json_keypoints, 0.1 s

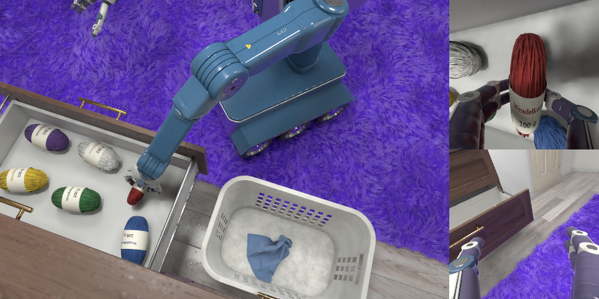R 628 -232 631, 86 20 -48, 14 -98 -16, 126, tips 0 -75 146, 12 74 147, -12 74 147. L 686 290 431, 32 -15 -94, -54 78 -31, 38, tips 0 31 144, 12 -25 145, -12 -25 145. Camera 574 670 1512, -16 -32 -93, -90 44 0
{"right": {"points": [525.6, -255.4, 688.2, 618.1, -160.2, 642.1, 638.4, -303.1, 619.2], "thumb": [0.0, -74.9, 145.6], "index": [11.5, 73.6, 146.7], "middle": [-11.5, 73.6, 146.7]}, "left": {"points": [647.7, 307.3, 543.3, 670.1, 312.3, 421.9, 701.9, 266.7, 440.0], "thumb": [0.0, 30.6, 143.8], "index": [11.5, -25.2, 145.1], "middle": [-11.5, -24.6, 145.2]}}

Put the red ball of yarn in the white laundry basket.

{"right": {"points": [525.4, -255.5, 688.2, 618.0, -160.3, 642.3, 638.2, -303.2, 619.3]}, "left": {"points": [650.9, 334.4, 578.9, 679.4, 327.8, 460.5, 704.0, 296.5, 475.9], "thumb": [0.0, 3.2, 133.7], "index": [11.5, -3.5, 137.5], "middle": [-11.5, -3.1, 137.5]}}
